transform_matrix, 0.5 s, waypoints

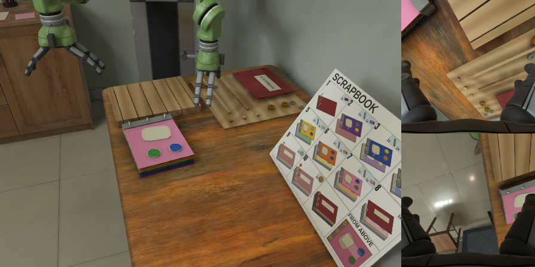R 550 -202 201, 0 0 -100, -7 100 0, 126, tips 18 -100 127, 18 103 129, -18 101 129, -18 -103 128. L 450 213 94, 0 0 -100, -99 16 0, 126, tips 18 101 127, 18 -103 128, -18 -100 130, -18 99 131. Base. Camera 1448 226 654, -81 -3 -59, -4 100 0
right matrix: -0.997 -0.075 0.002 0.550 -0.075 0.997 -0.001 -0.202 -0.002 -0.001 -1.000 0.201; gripper: 0.126; thumb: 0.018 -0.100 0.127; index: 0.018 0.103 0.129; middle: -0.018 0.101 0.129; ring: -0.018 -0.103 0.128
left matrix: -0.159 -0.987 0.004 0.450 -0.987 0.159 0.002 0.213 -0.003 -0.004 -1.000 0.094; gripper: 0.126; thumb: 0.018 0.101 0.127; index: 0.018 -0.103 0.128; middle: -0.018 -0.100 0.130; ring: -0.018 0.099 0.131
base: 0.000 0.000 0.000

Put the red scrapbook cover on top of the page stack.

right matrix: -0.997 -0.075 0.003 0.550 -0.075 0.997 -0.002 -0.202 -0.003 -0.002 -1.000 0.201; thumb: 0.018 -0.101 0.127; middle: -0.018 0.102 0.129; ring: -0.018 -0.102 0.128
left matrix: -0.579 -0.815 0.000 0.385 -0.815 0.579 0.004 0.400 -0.003 0.002 -1.000 0.097; middle: -0.018 -0.102 0.129; ring: -0.018 0.102 0.128
